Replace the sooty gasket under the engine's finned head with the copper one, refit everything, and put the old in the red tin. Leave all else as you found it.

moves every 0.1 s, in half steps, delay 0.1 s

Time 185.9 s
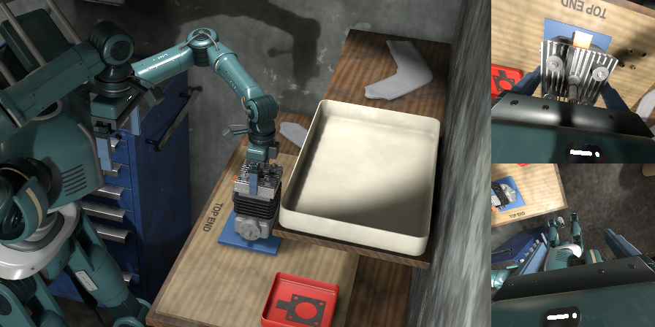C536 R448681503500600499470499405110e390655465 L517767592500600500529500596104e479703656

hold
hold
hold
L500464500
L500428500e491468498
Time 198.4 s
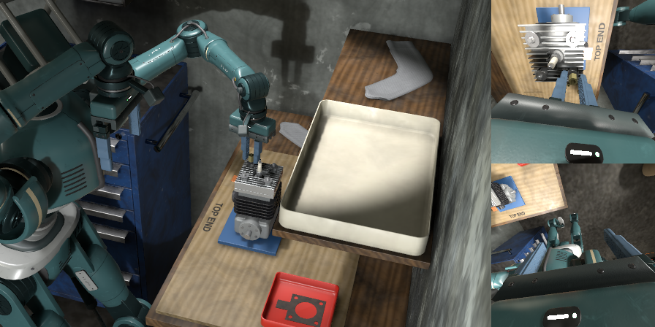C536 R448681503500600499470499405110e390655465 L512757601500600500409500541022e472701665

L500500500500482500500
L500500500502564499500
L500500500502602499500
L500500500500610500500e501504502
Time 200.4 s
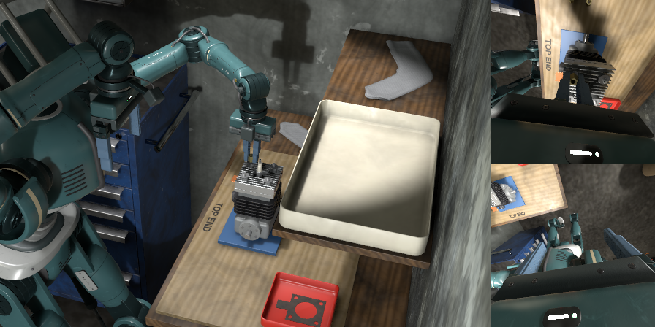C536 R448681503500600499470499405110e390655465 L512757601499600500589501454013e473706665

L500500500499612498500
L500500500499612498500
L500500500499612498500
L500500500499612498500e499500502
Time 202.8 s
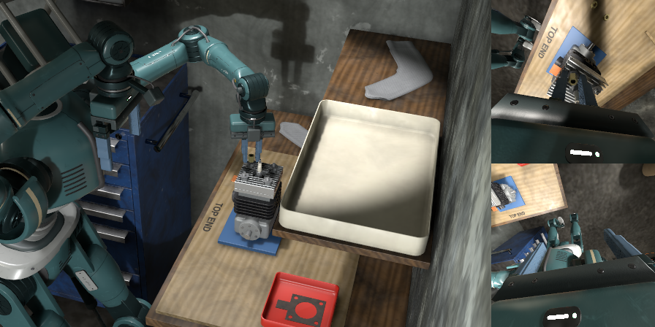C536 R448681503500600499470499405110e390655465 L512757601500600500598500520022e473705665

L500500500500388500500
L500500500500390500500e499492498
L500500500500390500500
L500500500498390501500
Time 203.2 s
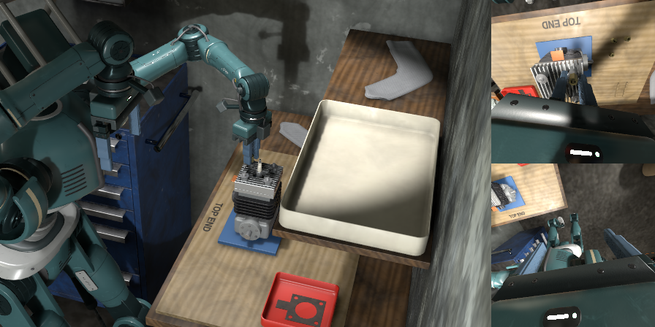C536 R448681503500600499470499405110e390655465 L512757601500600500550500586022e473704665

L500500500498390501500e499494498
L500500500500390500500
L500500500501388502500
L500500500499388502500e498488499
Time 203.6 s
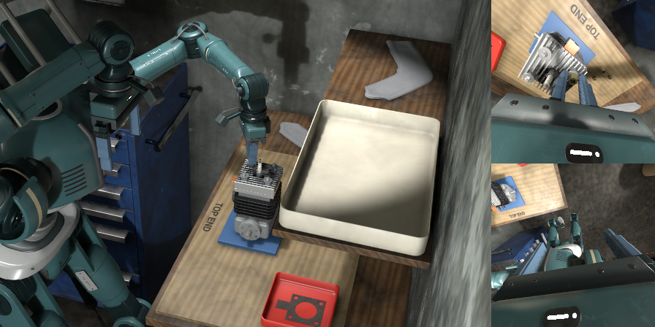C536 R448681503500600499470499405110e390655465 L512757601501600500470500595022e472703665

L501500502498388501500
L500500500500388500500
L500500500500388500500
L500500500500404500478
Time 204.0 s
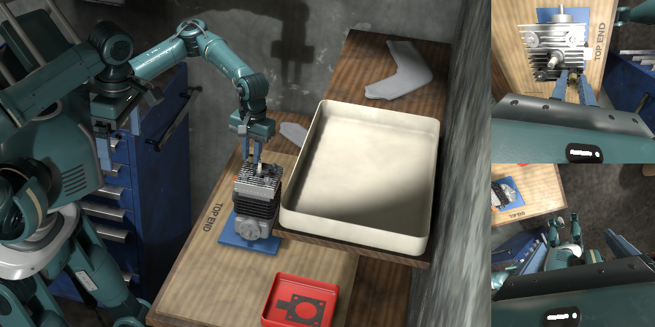C536 R448681503500600499470499405110e390655465 L512757601500600500409500541022e472701665

L500500500500482500500
L500500500500566500500e500500500
L500500500500604500500
L500500500500610500500
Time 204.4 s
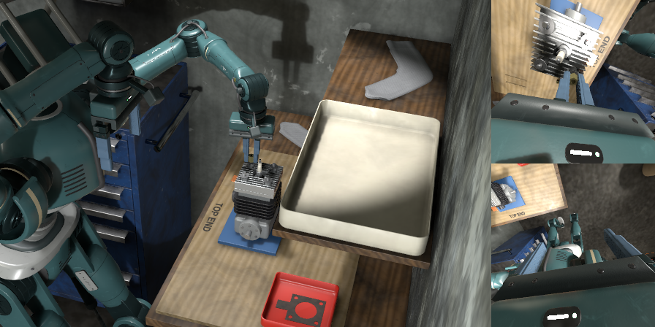C536 R448681503500600499470499405110e390655465 L512757601500600500404500527013e472701665

L500500500500612500500
L500500500502612499500e500500500
L500500500501610498500
L500500500499612498500
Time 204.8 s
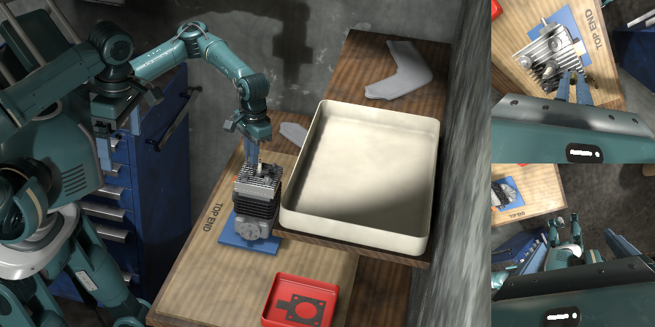C536 R448681503500600499470499405110e390655465 L512757601500600500455500589013e472702665

L500500500500612500500
L500500500501612498500
L500500500499612498500e500502500
L500500500500612500500
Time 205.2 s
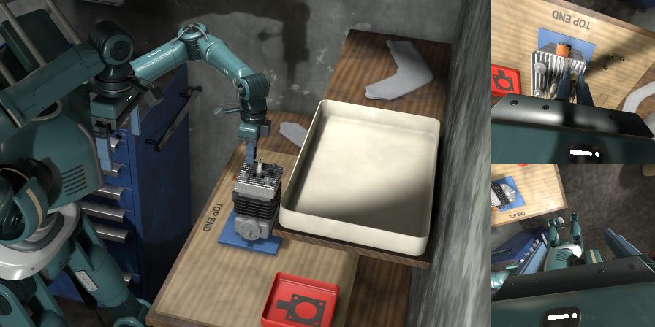C536 R448681503500600499470499405110e390655465 L512757601500600500536500593013e473704665

L500500500501610498500
L500500500501610498500
L500500500501612498500e500500500
L500500500501610498500
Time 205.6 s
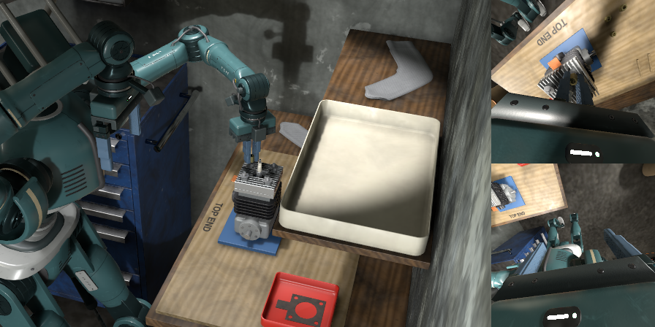C536 R448681503500600499470499405110e390655465 L512757601500600500594501535013e473705665

L500500500501612498500
L500500500499610498500
L500500500499612498500e500500500
L500500500501612498500
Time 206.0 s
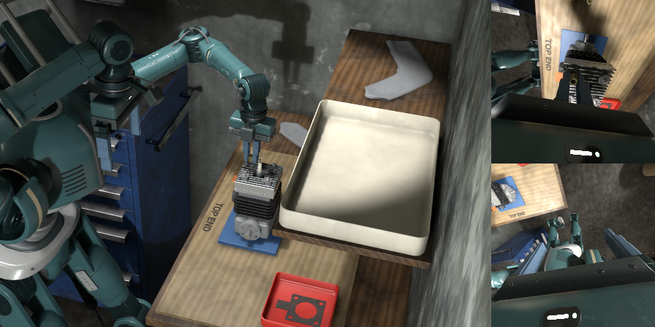C536 R448681503500600499470499405110e390655465 L512757601499600500589501454013e473706665

L500500500499612498500
L500500500499612498500
L500500500499612498500
L500500500499610496500e497498503
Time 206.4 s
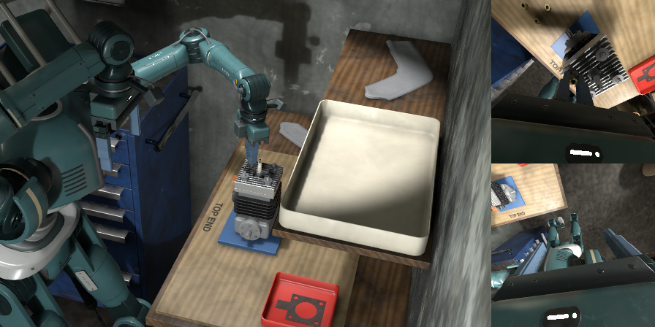C536 R448681503500600499470499405110e390655465 L512757601499600500525501403013e474707665

L500500500499610496500
L500500500499596498510
L500500500499520498509
L502500499499436498500
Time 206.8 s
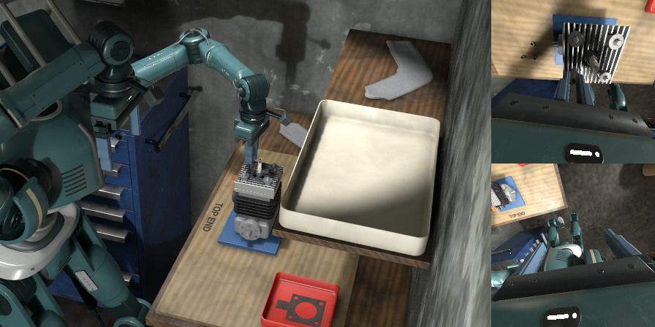C536 R448681503500600499470499405110e390655465 L512757601499600501449500414018e474707665

L500500500498396501500
L500500500498388501500e498492501
L500500500498388501500
L500500500500388500500
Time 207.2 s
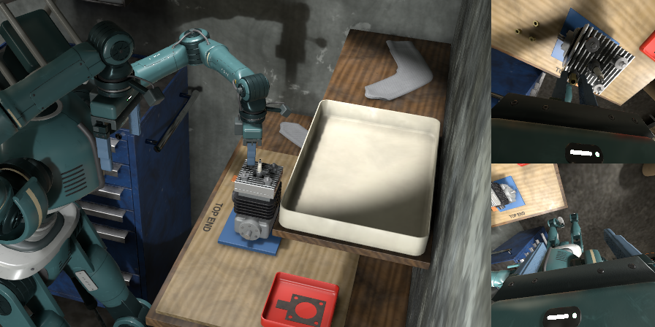C536 R448681503500600499470499405110e390655465 L512757601500600500509500400022e473707665

L500500500501388502500
L500500500498388501500e498494501
L500500500498390501500
L500500500498388501500
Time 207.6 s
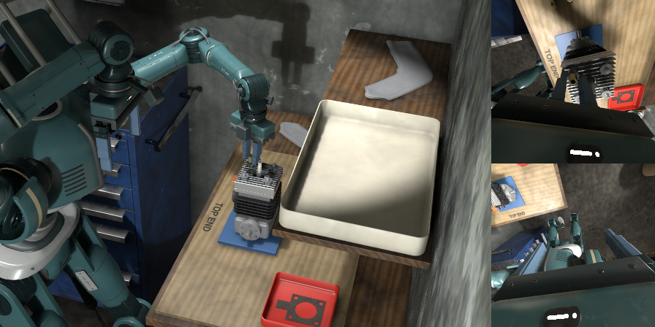C536 R448681503500600499470499405110e390655465 L512757601500600500580500441022e473706665

L500500500500390500500e499492498
L500500500500390500500
L500498500498390501500
L500500500499390502500
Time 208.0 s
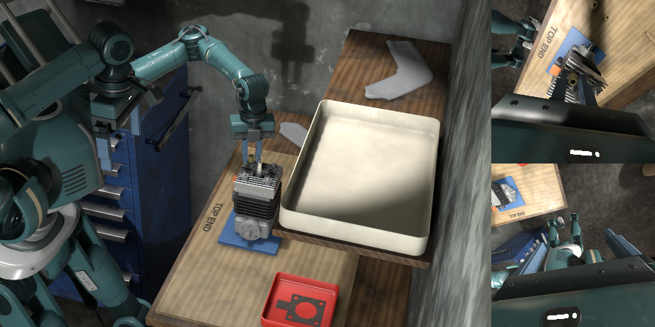C536 R448681503500600499470499405110e390655465 L512757601500600500598500520022e473705665

L500500500499388502500e499492498
L500500500500388500500
L500500500500388500500
L500500500500390500500e499492498
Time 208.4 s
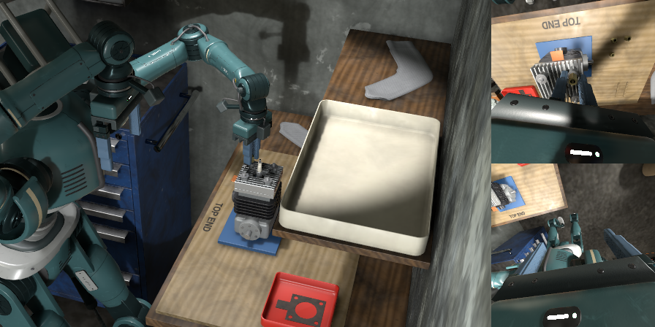C536 R448681503500600499470499405110e390655465 L512757601500600500551500586022e473704665

L502500499500388500500
L500500500498388501500
L500500500498388501500
L500500500500390500500e498488499
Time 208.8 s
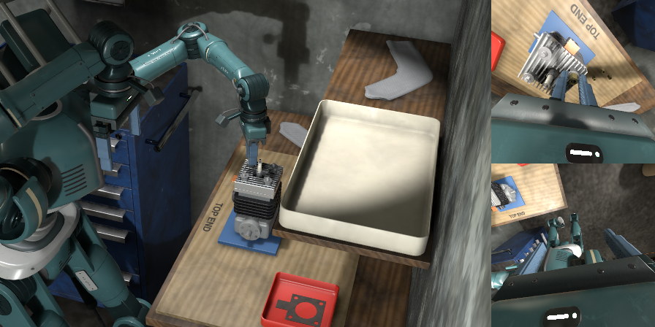C536 R448681503500600499470499405110e390655465 L512757601500600500470500595022e473703665

L500500500501388502500
L500500500499388502500
L500500500498390501500
L500500500500396500500
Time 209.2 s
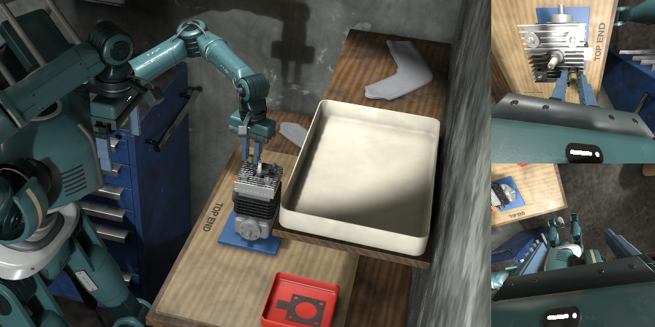C536 R448681503500600499470499405110e390655465 L512757601500600500409500542022e472701665

L500500500500434500500e498488499
L500500500500476500500
hold
hold
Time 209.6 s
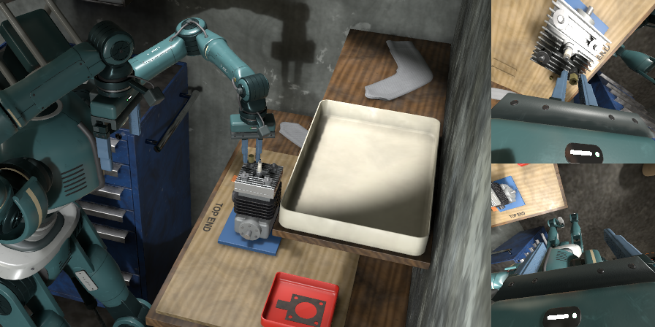C536 R448681503500600499470499405110e390655465 L512757601500600500400500492022e472700665

L500500500500548500478
L500500500500594500500
L500500500500608500500
L500500500502610499500
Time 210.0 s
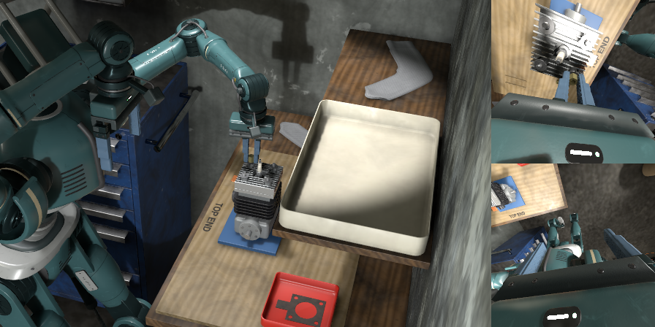C536 R448681503500600499470499405110e390655465 L512757601500600500404500527015e472701665

L500500500501612498500
L500500500499612498500e499502502
L500500500499612498500
L500500500499610498500
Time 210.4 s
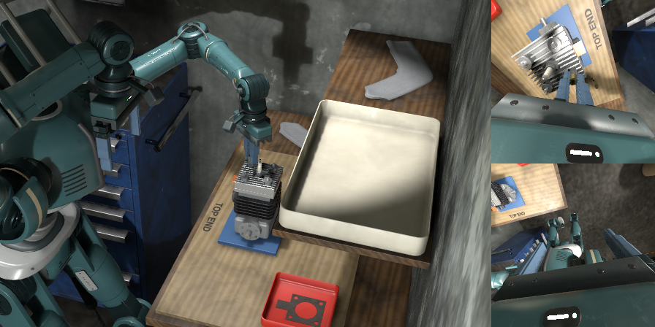C536 R448681503500600499470499405110e390655465 L512757601500600500456500590013e473702665

L500500500499612498500
L500500500499612498500e500502500
L500500500499610498500
L500500500499612498500
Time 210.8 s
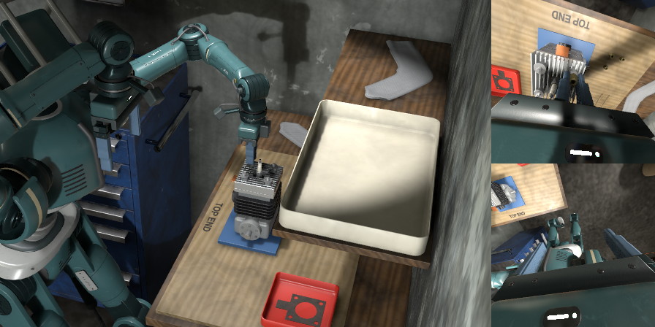C536 R448681503500600499470499405110e390655465 L512757601500600500536500593013e473704665

L500500500499610498500
L500500500500610500500e500500500
L500500500500612500500
L500500500501612498500
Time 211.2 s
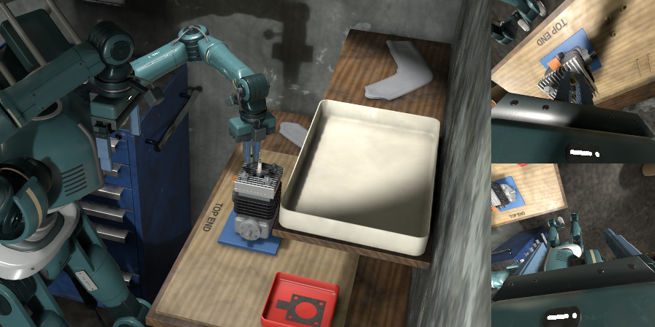C536 R448681503500600499470499405110e390655465 L512757601500600500594500535013e473705665

L500500500501610498500
L500500500501610498500
L500500500501612498500e500500500
L500500500501610498500
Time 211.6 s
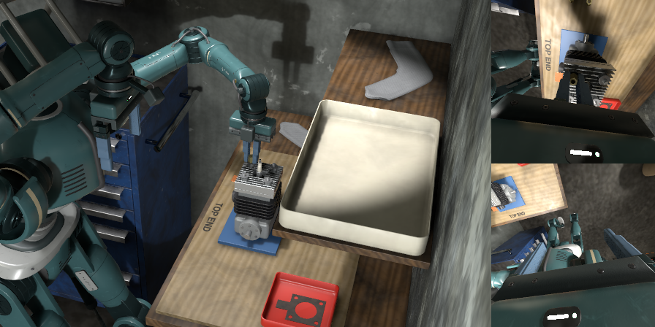C536 R448681503500600499470499405110e390655465 L512757601499600500589501454013e473706665

L500500500501610498500
L500500500501612498500
L500500500499612498500e499502502
L500500500499612498500
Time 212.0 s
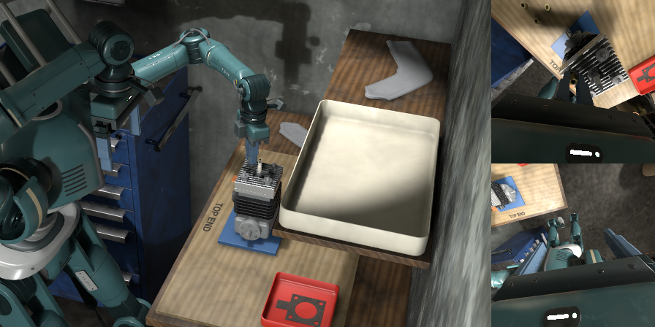C536 R448681503500600499470499405110e390655465 L512757601499600500526500403013e474707665

L500500500499612496500
L500500500499596496510
L500500500499520498509
L500500500500434500500e498492501
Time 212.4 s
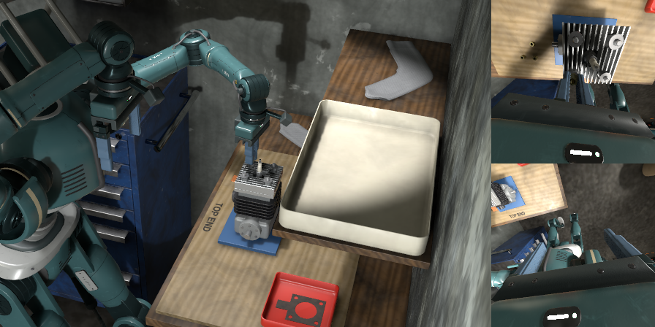C536 R448681503500600499470499405110e390655465 L512757601499600500449500414015e474708665

L500500500498396501500
L500500500498388501500
L500500500500388500500
L502500499500390500500e499492498
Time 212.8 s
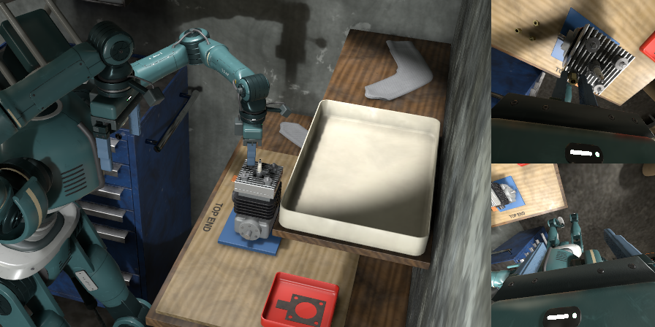C536 R448681503500600499470499405110e390655465 L512757601499600500510500400022e473707665

L500500500500388500500
L500500500498388501500
L500500500498388501500
L500500500498390501500e498492501
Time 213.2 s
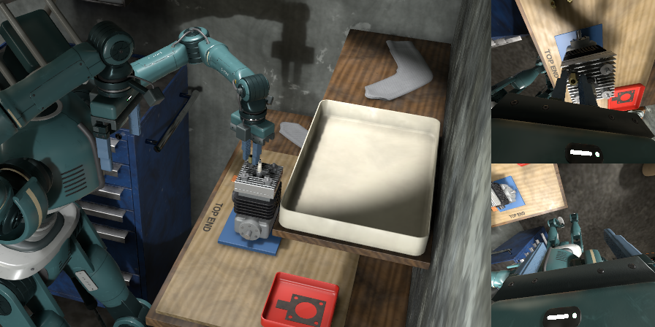C536 R448681503500600499470499405110e390655465 L512757601500600500581500441022e473706665

L500500500500390500500
L500500500501388502500
L500500500499388502500e499494498
L500500500498388501500
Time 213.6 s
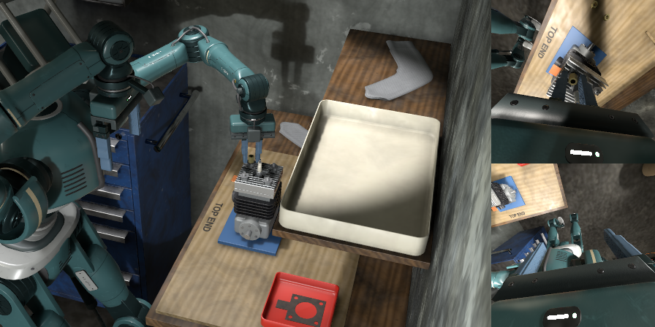C536 R448681503500600499470499405110e390655465 L512757601500600500598500520022e473705665

L500500500500390500500
L500500500500390500500
L500500500500388500500e499492498
L500500500498388501500
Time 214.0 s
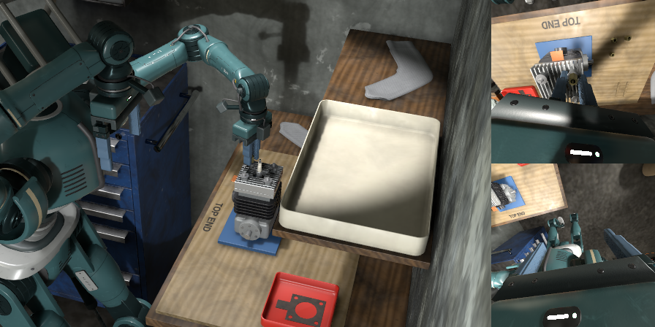C536 R448681503500600499470499405110e390655465 L512757601500600500551500586022e473704665

L500500500498390501500
L500500500501388502500e499490498
L500500500501388502500
L500500500500390500500
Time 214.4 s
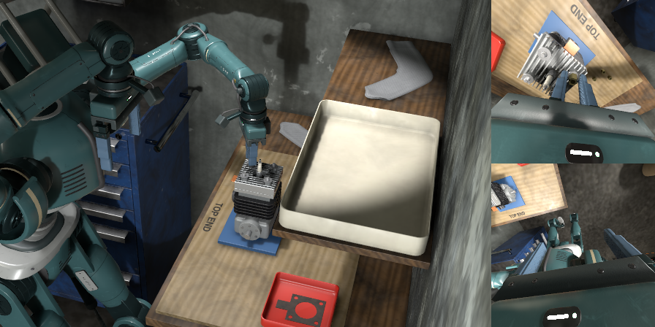C536 R448681503500600499470499405110e390655465 L512757601500600500470500595022e473703665

L500500500498388501500
L500500500498388501500e498490499
L500500500500388500500
L500498500500404500478
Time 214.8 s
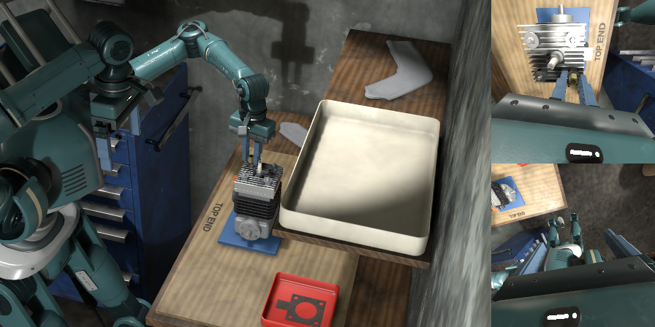C536 R448681503500600499470499405110e390655465 L512758601500600500409500541022e472701665

L500500500500478500500
L500500500500558500500
L500500500500596500500e500502500
L500500500500602500500
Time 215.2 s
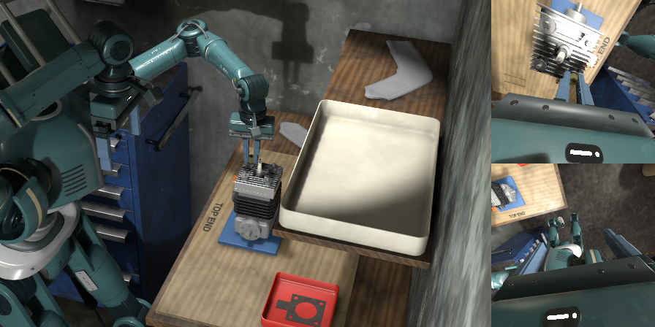C536 R448681503500600499470499405110e390655465 L512757601500600500403500524013e472701665

L500500500502604499500
L500500500501604498500
L502500499499602498500
L502500499499602498500e499500502
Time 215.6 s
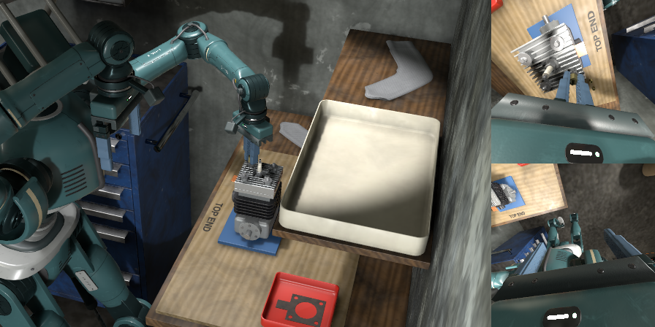C536 R448681503500600499470499405110e390655465 L512757601500600500448500585013e473703665

L502500499499604498500
L502500499499604498500
L502500499499602498500
L502500499499604498500
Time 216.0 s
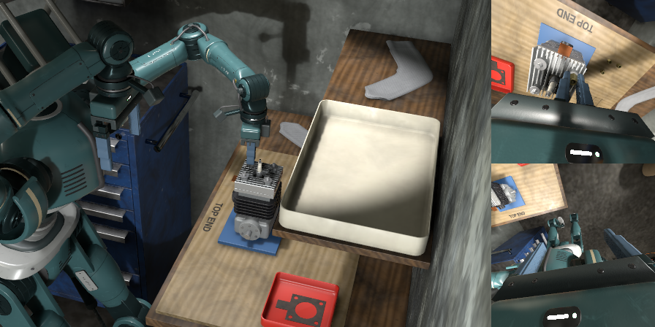C536 R448681503500600499470499405110e390655465 L512757601499600500522500598013e473703665

L502500499499604496500e499502502
L502500499499602496500
L502500499499602498500
L502500499499602498500
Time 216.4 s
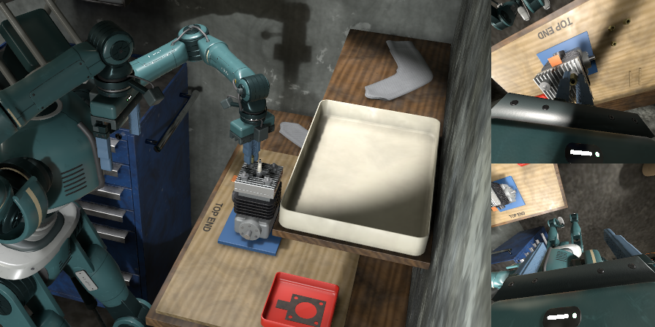C536 R448681503500600499470499405110e390655465 L512757601500600500584500554013e473705665

L500500500499604498500e499504502
L500500500499596498500
L500500500499558498500
L500500500499520498500
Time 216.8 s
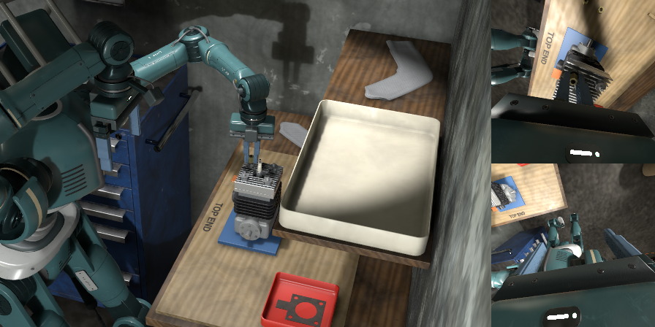C536 R448681503500600499470499405110e390655465 L512757601499600500598501481013e473706665

hold
hold
L500500500499538498500
L500500500499578498500e498496501
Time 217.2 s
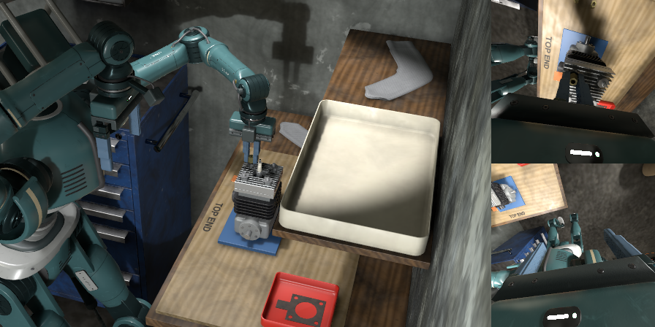C536 R448681503500600499470499405110e390655465 L512757601499600500596501473013e473706665

L500500500499592498500
L500500500499592498500
L500502500499592498500
L500502500499590498500
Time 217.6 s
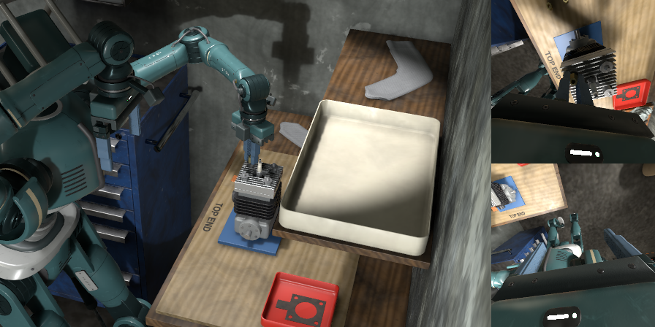C536 R448681503500600499470499405110e390655465 L512757601499600500561501421013e473706665

L500502500499578498500
L500502500499566498500
L500502500500560500500e500498500
L500500500500556500500
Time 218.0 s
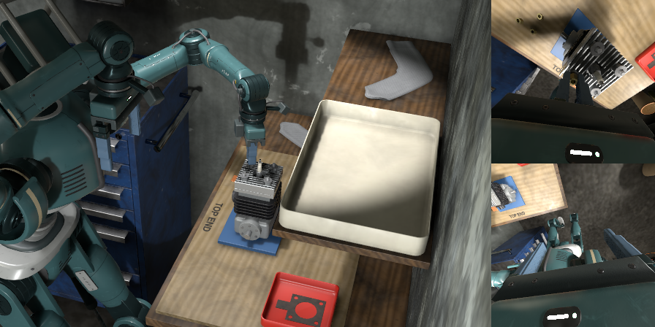C536 R448681503500600499470499405110e390655465 L512757601500600500510500400013e474708665

L500500500500538500500
hold
hold
L500500500500502500514
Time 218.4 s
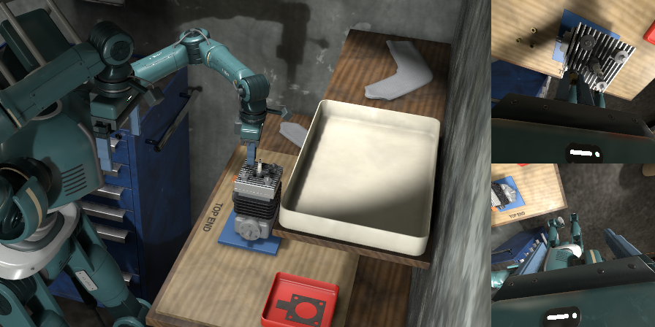C536 R448681503500600499470499405110e390655465 L512757601500600500484500401014e474707665

hold
hold
hold
hold
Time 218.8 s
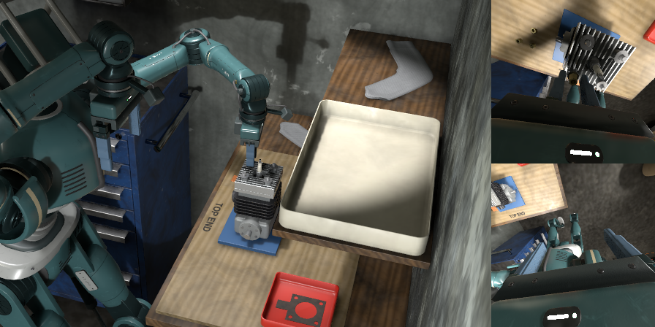C536 R448681503500600499470499405110e390655465 L512758601500600501483500401028e474707665

hold
L501470510
L502444524500494500500
L506462548499458498500
L509502566500420500500
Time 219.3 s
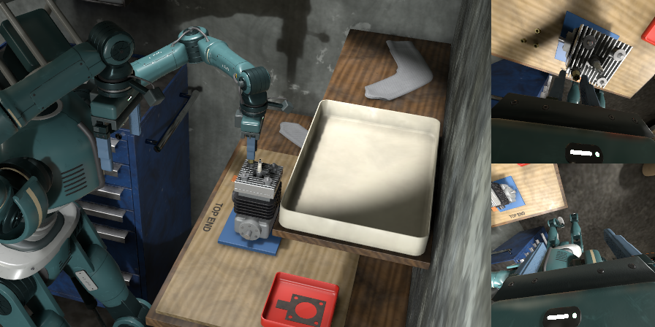C536 R448681503500600499470499405110e390654465 L512751604500600500485500401028e473706666

L512536569498400501500
L510560563498396501500e467522533
L507572560500398500500e470522528
L509570558500400500500e472524526
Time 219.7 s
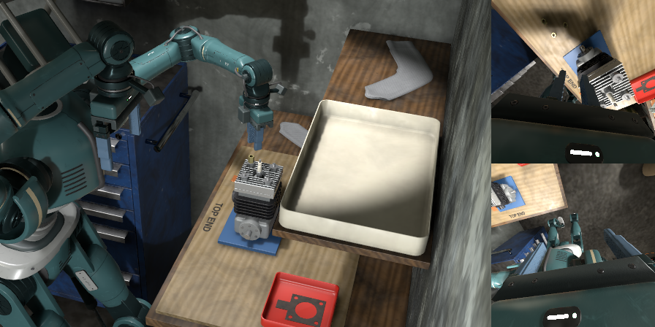C536 R448681503500600499470499405110e390655465 L514758618500600500551500414028e466710674

L509572558500400500500e473524524
L509572560500396500500e473520522
L509570560498398501500e474516519
L509570560498398501500
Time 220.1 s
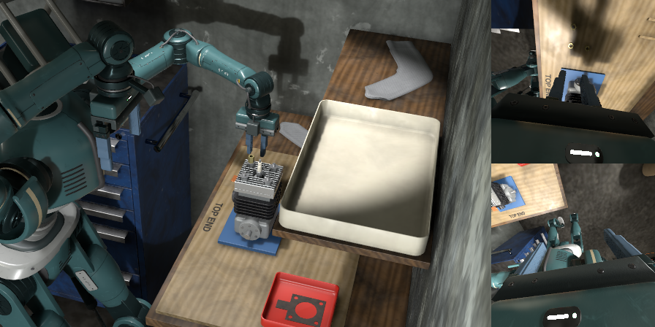C536 R448681503500600499470499405110e390655465 L516773631500600500596500474028e460715679

L509572558500398500500
L508570556500406500500
L507560550500440500500
L504548540
